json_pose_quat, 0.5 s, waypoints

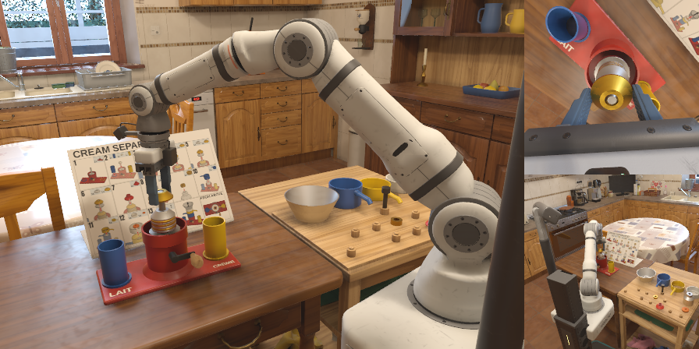R 633 297 206, 0 0 -100, 63 -78 0, 56. Base. Camera -256 676 582, 75 -57 -33, -61 -79 -3
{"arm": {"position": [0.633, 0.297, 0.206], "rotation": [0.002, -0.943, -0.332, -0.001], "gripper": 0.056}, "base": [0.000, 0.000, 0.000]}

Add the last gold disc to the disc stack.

{"arm": {"position": [0.633, 0.297, 0.172], "gripper": 0.049}}
